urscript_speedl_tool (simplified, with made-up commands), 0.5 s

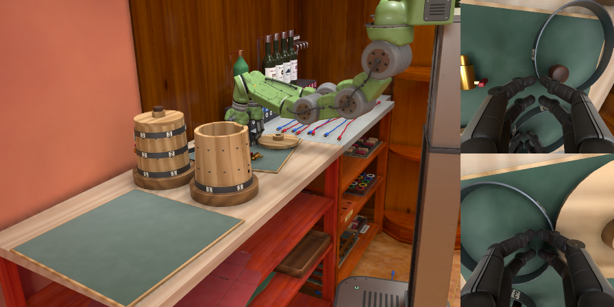R 65 612 1886, -7 100 3, 89 8 -46, 1, tips 18 -10 147, 18 7 146, -18 8 146, -18 -10 147. L -22 581 1740, -24 97 10, -89 -26 37, 5, tips 19 10 146, 18 -10 147, -18 -10 146, -18 10 146. Base. Camera 643, -2 34 94, 100 5 0

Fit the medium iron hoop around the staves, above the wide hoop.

right: speedl(in_tool([0.000, 0.048, -0.027, 0.00, 0.00, 0.00]), a=5)
right: rq_move(236)
right: set_thumb([0.000, 0.000, 0.000])
right: set_index([0.000, 0.010, 0.004])
right: set_middle([0.000, 0.007, 0.001])
right: set_ring([0.000, 0.000, 0.000])
left: speedl(in_tool([0.001, 0.000, 0.000, 0.00, 0.00, 0.00]), a=5)
left: rq_move(246)
left: set_thumb([0.000, 0.000, 0.000])
left: set_index([0.000, 0.000, 0.000])
left: set_middle([0.000, 0.000, 0.000])
left: set_ring([0.000, 0.000, 0.000])
set_base([0.000, 0.000, 0.000])
